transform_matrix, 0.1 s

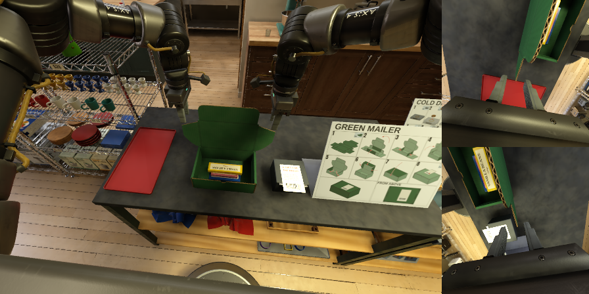R 600 -129 245, 0 0 -100, 100 -1 0, 35. L 610 188 241, 0 0 -100, -100 1 0, 36. Base. Camera 127 8 655, 64 6 -77, 10 -100 0
right matrix: 0.011 1.000 0.001 0.600 1.000 -0.011 -0.002 -0.129 -0.002 0.001 -1.000 0.245; gripper: 0.035
left matrix: -0.015 -1.000 -0.004 0.610 -1.000 0.015 0.003 0.188 -0.003 0.004 -1.000 0.241; gripper: 0.036
base: 0.000 0.000 0.000

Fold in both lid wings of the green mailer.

right matrix: 0.011 1.000 0.001 0.601 1.000 -0.011 -0.002 -0.130 -0.002 0.001 -1.000 0.227
left matrix: -0.013 -1.000 -0.003 0.608 -1.000 0.013 0.004 0.187 -0.004 0.003 -1.000 0.225
